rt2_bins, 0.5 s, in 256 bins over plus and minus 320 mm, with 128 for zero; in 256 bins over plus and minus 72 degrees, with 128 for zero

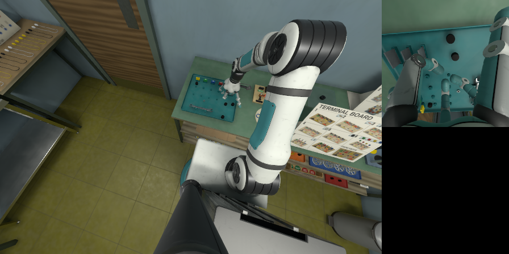R 570 107 77, 0 0 -100, -54 84 0, 19, tips 0 -18 133, 113 -37 129, 10 15 132, -10 14 132, -113 -37 129. Base. Camera -4 203 818, 35 10 -93, 28 -96 0

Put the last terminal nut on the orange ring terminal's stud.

0 114 177 122 127 129 186 223 128 128 128 128 128 128 128 128 128 128 128 128 128 128 128 128 128 128
